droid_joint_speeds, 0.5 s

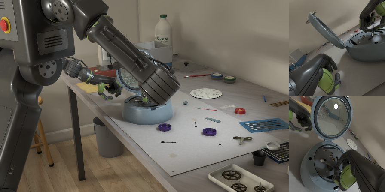R joints 16 48 -47 119 18 -61 46, 409 -172 66, 3 4 -100, 97 24 4, 0, tips 18 36 106, 19 53 108, 7 45 63, -10 42 56, -22 42 51. L joints 49 41 -97 99 -13 -26 92, 449 52 26, 16 -33 -93, -83 46 -31, 3, tips 17 -34 107, 18 -60 107, 6 -43 74, -10 -40 66, -21 -39 59. Torso joints 472. Base. Camera -620 -997 554, 73 60 -33, 62 -78 -4

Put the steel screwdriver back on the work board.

[-0.10, 0.13, 0.15, 0.19, -0.02, -0.18, 0.23, 1.00, 0.000, 0.000, 0.000, 0.000, 0.000, 0.000, 0.000, 0.000, 0.000, 0.000, 0.000, 0.000, 0.000, 0.000, 0.000, 0.00, 0.00, 0.00, 0.00, 0.00, 0.00, 0.00, 0.97, 0.000, 0.000, 0.000, 0.000, 0.000, 0.000, 0.000, 0.000, 0.000, 0.000, 0.000, 0.000, 0.000, 0.000, 0.000, 0.000, 0.000, 0.000, 0.000]
